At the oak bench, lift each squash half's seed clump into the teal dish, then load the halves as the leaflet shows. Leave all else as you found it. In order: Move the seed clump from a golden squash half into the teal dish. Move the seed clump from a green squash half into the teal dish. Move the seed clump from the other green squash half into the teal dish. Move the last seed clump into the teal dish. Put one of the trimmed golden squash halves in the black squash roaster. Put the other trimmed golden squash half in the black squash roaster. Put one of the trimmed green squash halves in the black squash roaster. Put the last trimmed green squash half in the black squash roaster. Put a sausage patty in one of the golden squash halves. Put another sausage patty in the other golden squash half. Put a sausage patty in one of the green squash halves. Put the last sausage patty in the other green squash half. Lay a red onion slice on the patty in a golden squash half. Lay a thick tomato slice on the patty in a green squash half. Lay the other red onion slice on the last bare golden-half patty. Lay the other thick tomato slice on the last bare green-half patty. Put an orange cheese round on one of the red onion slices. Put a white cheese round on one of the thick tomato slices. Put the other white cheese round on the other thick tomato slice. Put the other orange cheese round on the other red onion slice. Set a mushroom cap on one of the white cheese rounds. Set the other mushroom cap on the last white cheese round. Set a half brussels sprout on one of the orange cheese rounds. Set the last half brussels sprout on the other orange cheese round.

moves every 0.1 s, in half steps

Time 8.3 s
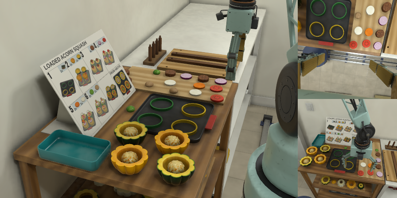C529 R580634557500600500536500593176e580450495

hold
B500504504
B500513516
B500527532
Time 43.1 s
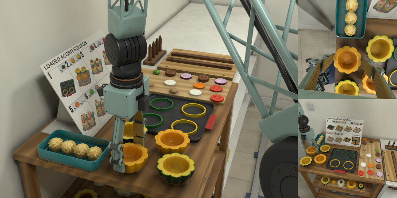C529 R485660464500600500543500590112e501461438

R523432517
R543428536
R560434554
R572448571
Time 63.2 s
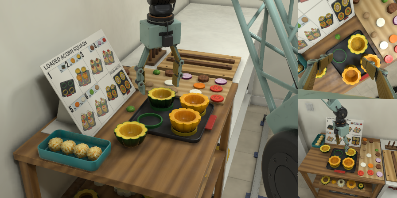C529 R508641537500600502590499543125e529471459

R462492393496520499500
R456500396494522499500
R449504398494522501500
R442510403494520501500
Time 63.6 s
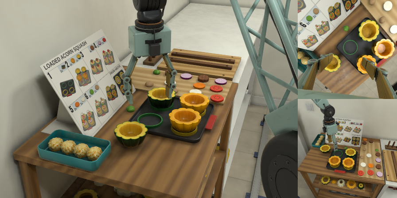C529 R499641516500600502596499528125e523462449

R439516408496518501500
R436526418496514501500
R442538432496512501500
R459544456
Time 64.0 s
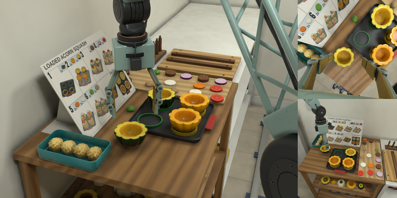C529 R486646500500600501598499518125e513460443

R475544476498504502500
R488536489
R495522497498500502500
R500510500
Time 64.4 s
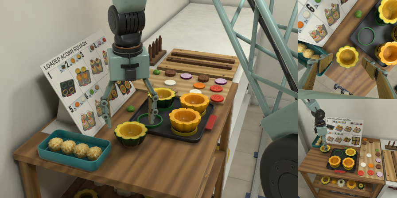C529 R484652498500600500598499517125e509465446

hold
hold
hold
R500512500
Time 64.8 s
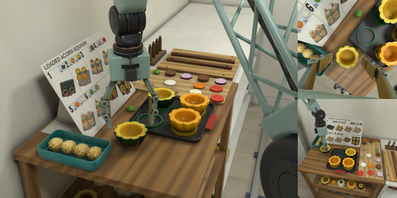C529 R484653498500600500598500518125e509465446

R500526500
R500538500
R500536500
R500530500
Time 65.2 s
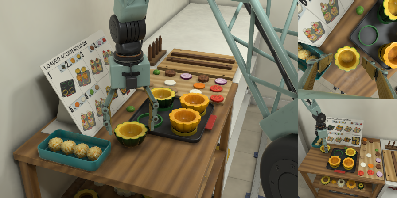C529 R484660498500600500598500518125e507469450

R500522500
R500512500
R500506500
hold
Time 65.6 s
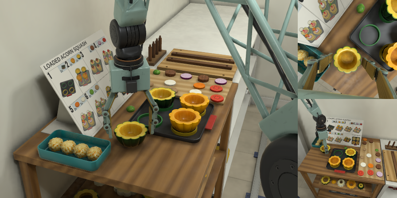C529 R484662498500600500598500518125e507472452

R500502500
R500500500500500500483
hold
hold
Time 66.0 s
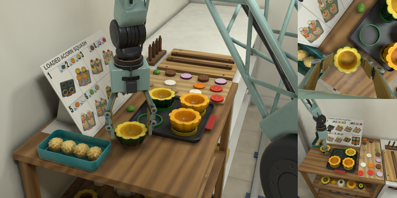C529 R484663498500600500598500518111e507472452

R500502500
hold
R500502500500500500496
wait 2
R500488500
R502470502
R506446510
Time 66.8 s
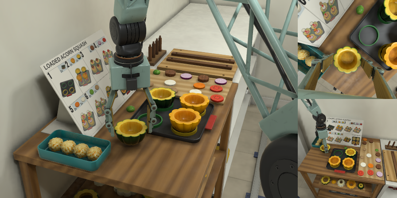C529 R484659498500600500598500518111e507470451

R511432523500498500500
R524434550500496500500
R538446576500496500500
R548470595498496500500
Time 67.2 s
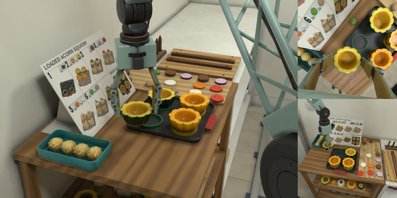C529 R490647510500600499598500520111e514464448

R549492601500496500500
R545520594
R540538579504498499500
R527552551506498499500
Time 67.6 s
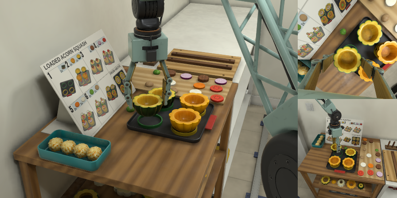C529 R499651528500600498598501522111e521473459

R514554528
R504544509
R500532502
R498520498
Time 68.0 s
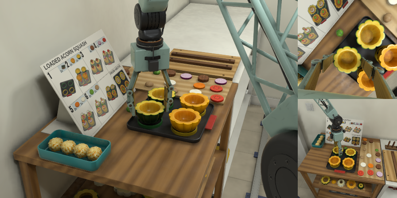C529 R500660530500600500597500522111e521479464

R500512498
hold
R500500500
hold
hold
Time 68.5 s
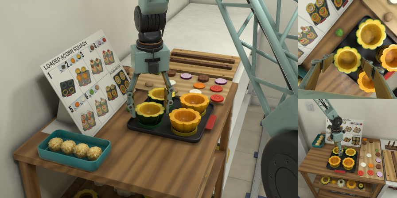C529 R500661530500600500597500522111e521480465

R500500500500500500513
hold
hold
hold
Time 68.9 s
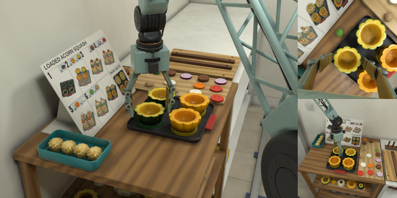C529 R500661530500600500597500522124e521480465

hold
hold
R500488498
R500476500
R500462500
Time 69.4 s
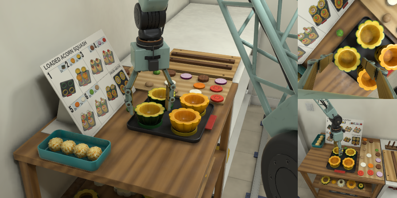C529 R500658530500600500597500522124e521478463

R500458500
R500464500
R500474500
hold
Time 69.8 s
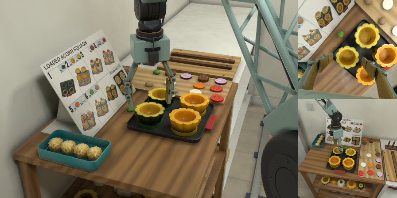C529 R500651530500600500597500522124e522474460

hold
R500500500
hold
B499499500
B497494500
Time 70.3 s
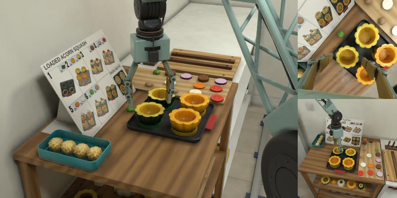C529 R500651530500600500597500522124e523474460

B493485500
B487473499
B482462499
B478453499
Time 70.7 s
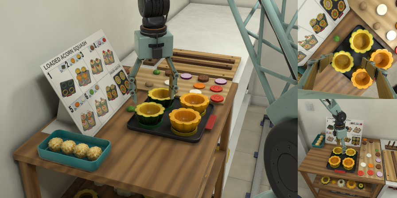C529 R504651540500600501598500522124e526473470

B474446500
B472441500
B471438499
B471438499
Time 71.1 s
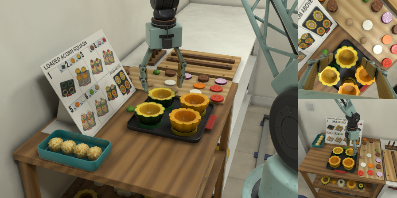C529 R514651564500600500598500522124e536474494

B472440499
R500500500 B473443499
B476449499
B480457500
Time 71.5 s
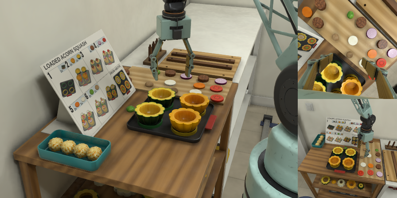C529 R524651589500600500598500522124e546474519

B485466500
B490477500
B494489500
hold
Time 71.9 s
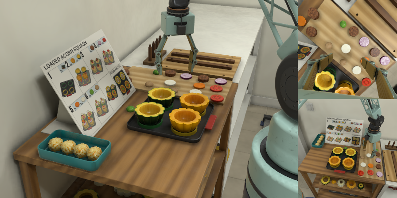C529 R528651600500600499598500522124e550474530

hold
hold
hold
hold
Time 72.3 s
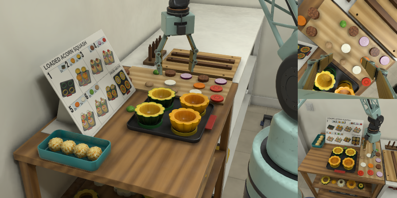C529 R528651599500600500598500522124e550474529

hold
R515500507500500500460
R531500515500500500460
R554502526500498500460
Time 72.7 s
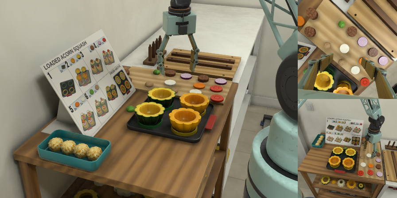C529 R531651601500600500598500522115e552474530

R566504535500496500460
R581504543500496500464
R592506547500496500500
R592510545500496500500
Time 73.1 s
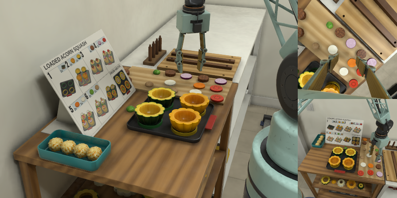C529 R547652609499600500597501525070e562477535

R583516543500496498500
R562522532
R540526521502498498500
R520524511
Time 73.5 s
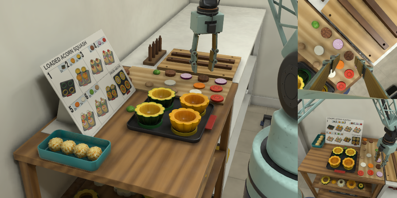C529 R561656616499600499596501527066e571482540

R507518504
R500508500
hold
hold
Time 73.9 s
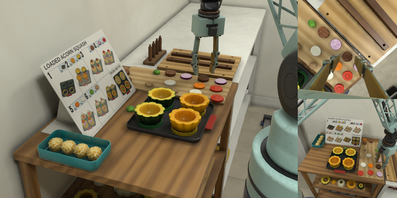C529 R562658616499600500596501527066e571483541

hold
hold
R498500500
R497500497
hold
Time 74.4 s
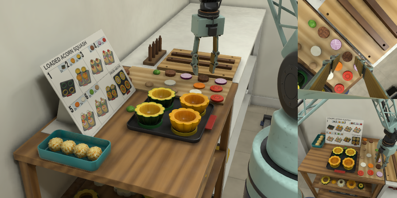C529 R561658616500600500596500527066e571483541

hold
hold
R498514502
R498526502
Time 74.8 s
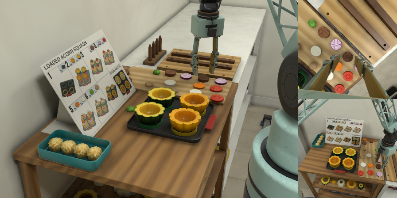C529 R561660616500600500596500527066e571483541

R498530502
R500522500
R500512500
R500508500
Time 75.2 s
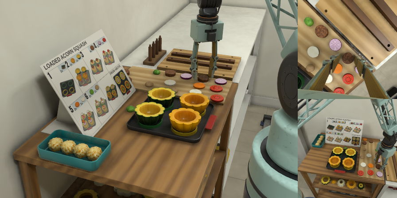C529 R561664616500600500596500527066e570487544

hold
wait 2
R500500500500500500481
hold
R500502500
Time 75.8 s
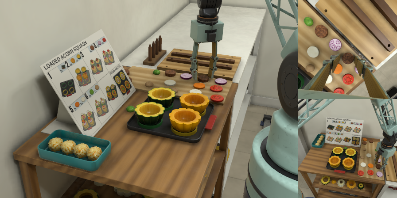C529 R561664616500600500596500527059e570487544

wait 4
R500500500500500500497
hold
hold
hold
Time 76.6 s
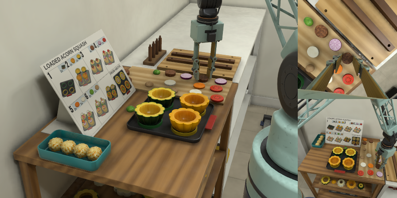C529 R561664616500600500596500527048e570487544

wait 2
R498488498
R497474493
R493460476
R485456456
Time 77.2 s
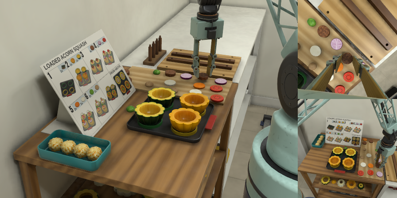C529 R560660614499600500596500527048e570483541

R477458429
R473460410
R471468399
R470474397
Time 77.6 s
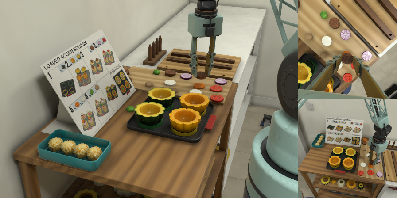C529 R555652597500600502596500527048e567470530

R469480399
R469482399
R468484396
R468486396
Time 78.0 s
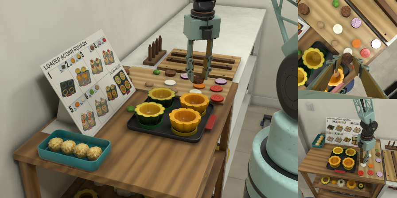C529 R549648576500600502596500527048e562460519

R468488395
R468488396
R468490396
R468492396
